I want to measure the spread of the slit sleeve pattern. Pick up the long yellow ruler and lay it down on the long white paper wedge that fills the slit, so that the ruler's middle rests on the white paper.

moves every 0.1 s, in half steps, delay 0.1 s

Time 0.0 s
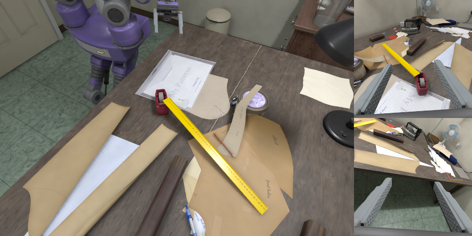C553 R338592412549537421432460439080e362528538 L493609427505525403401490492080e422529477

hold
L504502489502500493500
L511504472504502485497
L519510446512504469500
L529514421519506448500
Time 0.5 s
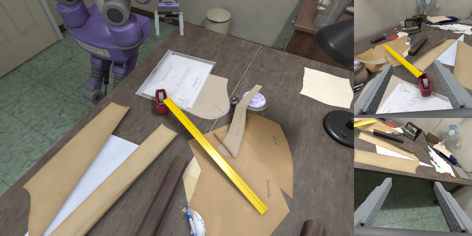C553 R338592412549537421432460439080e362528538 L495609423506527404400498493077e422529477

L532516409526510434500
L535518409531514425500
L536518414536518421500
L534518418537522423496
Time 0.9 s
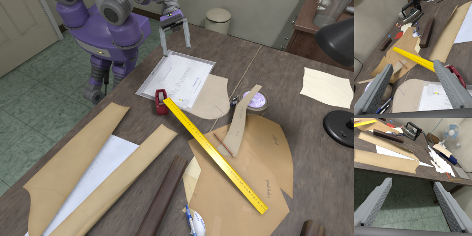C553 R338592412549537421432460439080e362528538 L503614401516543411415552510077e418529482

L529518421540526426500
L528518424542530429495
L530520426544534432500
L529520429547538435500
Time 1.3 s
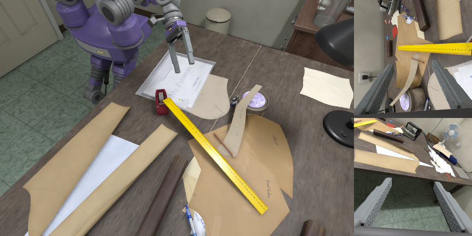C553 R338592412549537421432460439080e362528538 L509618385525558422457578545072e424528480

L526522428546542438500
L526524428547544443497
L528526427548546447500
L527528425550550450500
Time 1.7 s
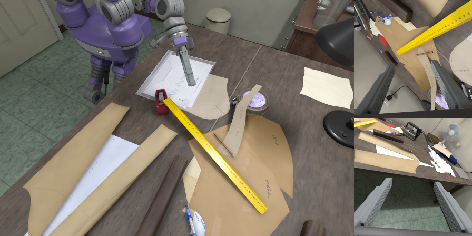C553 R338592412549537421432460439080e362528538 L514622371529570435504567574069e431529473

L527534423551554455500
L530540420550558460500
L532550419549558466500
L532562419546558471496
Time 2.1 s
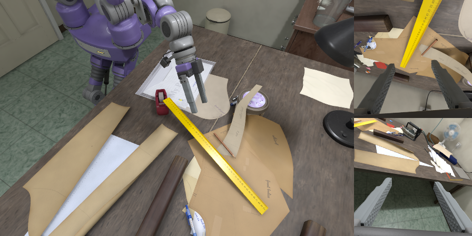C553 R338592412549537421432460439080e362528538 L521631352530583453558523578069e445536453

L526568431536550478500
L521566447525534487495
L513556468512518493500
L510542483
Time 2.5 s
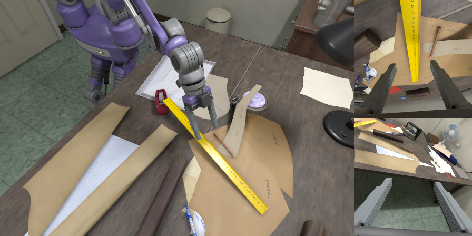C553 R338592412549537421432460439080e362528538 L526645340528588463579500561064e454547438

L505524494500502500500
hold
hold
hold
L500500500
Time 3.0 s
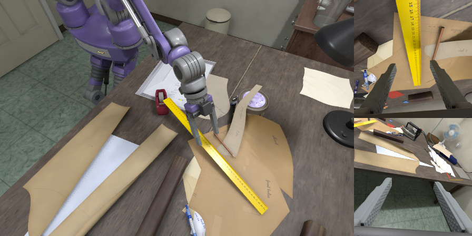C553 R338592412549537421432460439080e362528538 L527648339528588463580500561064e456548437

L502504499500500500497
L505520494502500499497
L508534491
L512546489
L513550490500500500497
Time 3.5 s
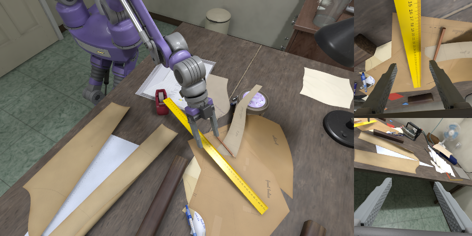C553 R338592412549537421432460439080e362528538 L528653338528589463580500561061e458552433

L508542491
L505528494
hold
hold
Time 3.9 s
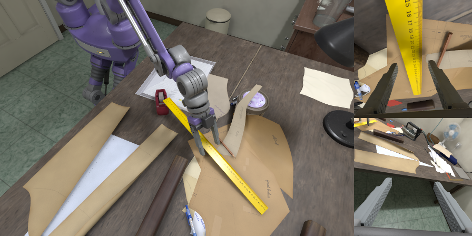C553 R338592412549537421432460439080e362528538 L530661336528589463580500561058e460556430

L500500500500500500471
hold
hold
L500502500
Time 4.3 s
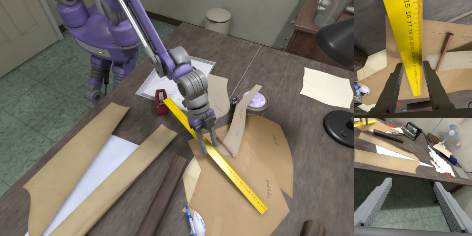C553 R338592412549537421432460439080e362528538 L530661336528589463580500561034e460556430

hold
L500502500500500500494
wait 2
L502492499
L502480499
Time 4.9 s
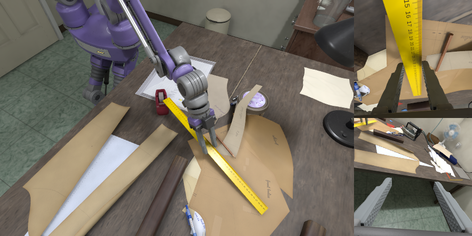C553 R338592412549537421432460439080e362528538 L530661336529588463580500561033e460556430

L500464500499500498500
L500452500495500496500
L502446499490500493500
L502448499488500491500
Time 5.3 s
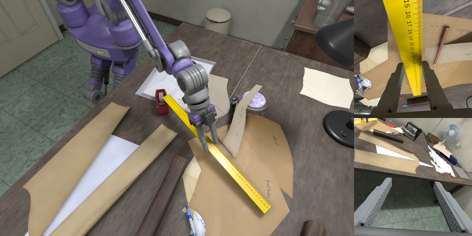C553 R338592412549537421432460439080e362528538 L530654336530588462580500561033e459553433

L502458499490500493500
L500470497
L500486497496500498500
L500496500
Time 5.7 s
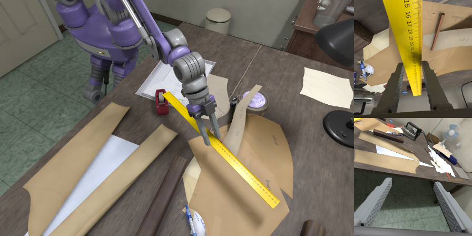C553 R338592412549537421432460439080e362528538 L530645336534583456580500561033e455548437

hold
hold
L482498496501504502500
L458496491500508500500
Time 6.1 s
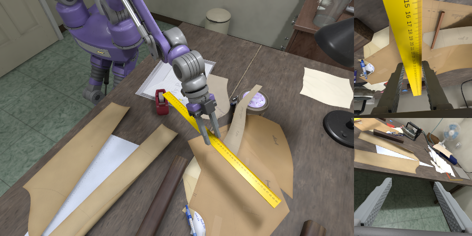C553 R338592412549537421432460439080e362528538 L530645336534583455580500560033e455547437

L429494485500518500500
L404492482500530500500
L383490477500540500500
L373492477500548500500
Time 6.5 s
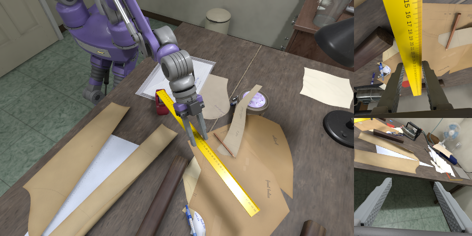C553 R338592412549537421432460439080e362528538 L513643332526583450589500546033e448544440

L372494475500554500500
L376496477500554500500
L379498478501554502500
L378500481500554503500
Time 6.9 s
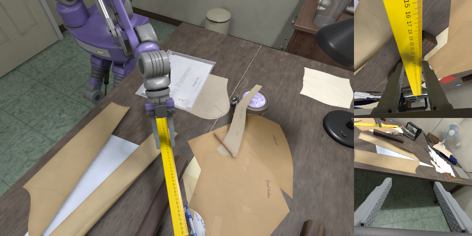C553 R338592412549537421432460439080e362528538 L489642328509583445599499514033e444542442

L376504480498556501500
L373508480500554500500
L372516478500550500500
L376528480500544500500
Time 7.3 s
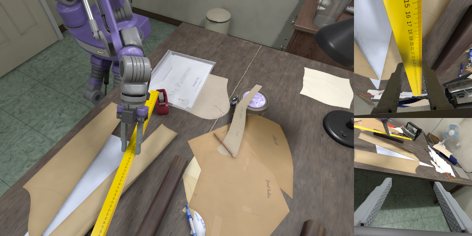C553 R338592412549537421432460439080e362528538 L459643323483583447595500469033e439543439

L394548484500532500500
L416566488501520502500
L450572493500510503500
L478568497
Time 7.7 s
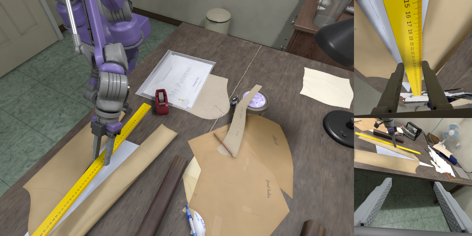C553 R338592412549537421432460439080e362528538 L438655320472583452587500450033e436549431

L494552499500500500500
L498536501
L500518500
hold
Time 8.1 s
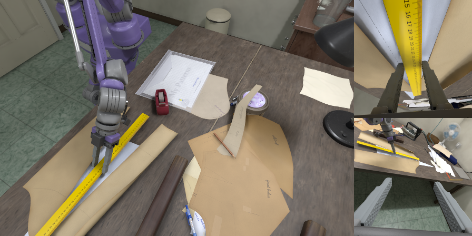C553 R338592412549537421432460439080e362528538 L436665319472583452586500450033e437553427

L500500500
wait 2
L500504500
L500510500
L500512500
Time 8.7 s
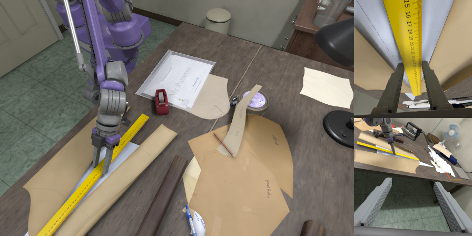C553 R338592412549537421432460439080e362528538 L436666319472583452586500450033e437554426

L500510500
L500500500
L500500500
hold
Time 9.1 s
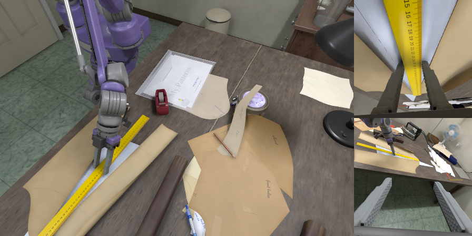C553 R338592412549537421432460439080e362528538 L436667319472583451586500450033e437554426

hold
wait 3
L500498500
hold
hold
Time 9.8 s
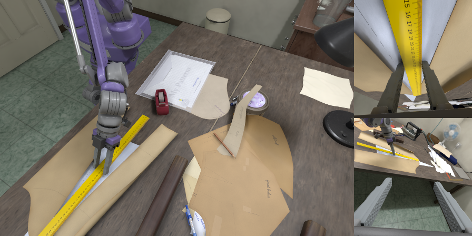C553 R338592412549537421432460439080e362528538 L436667319472583452586500450033e437554426

hold
L500500500500500500510
L500500500500500500509
hold
hold
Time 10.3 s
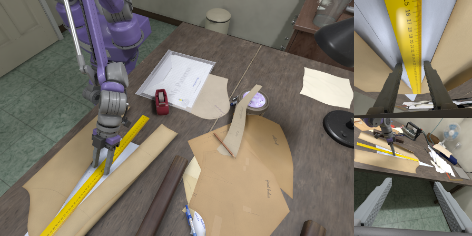C553 R338592412549537421432460439080e362528538 L436667319472583452586500450042e437554426

L501492502
L504480505
L507460512500500500512
L510436517
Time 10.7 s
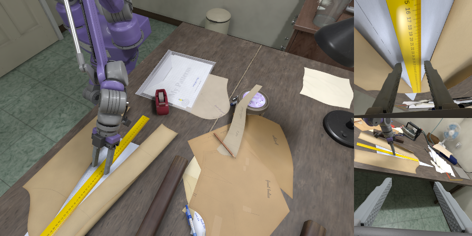C553 R338592412549537421432460439080e362528538 L437664320472583452586500450042e437551429

L514418522500500500528
L515408524
L512414523500500500521
L509432518
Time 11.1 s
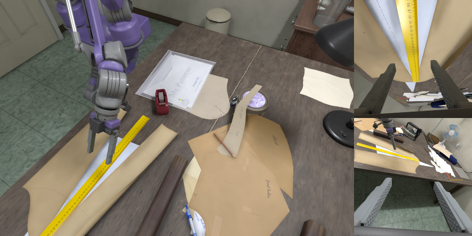C553 R338592412549537421432460439080e362528538 L439646325472583452586500450077e435542441

L506458511
hold
L502498499
hold
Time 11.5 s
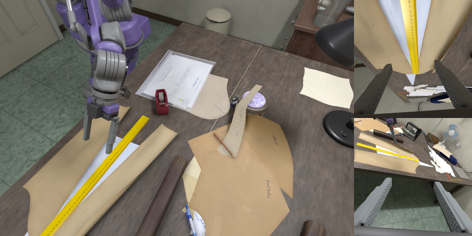C553 R338592412549537421432460439080e362528538 L440638327472583452586500450080e435539444

L500500500
hold
hold
hold
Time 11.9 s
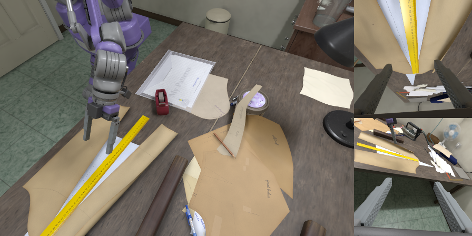C553 R338592412549537421432460439080e362528538 L441638327472583452586500450080e435539444

hold
hold
hold
hold
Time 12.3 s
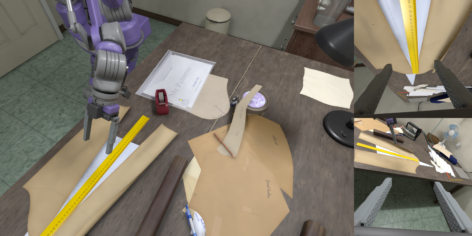C553 R338592412549537421432460439080e362528538 L440638327472583452586500450080e435539444

done
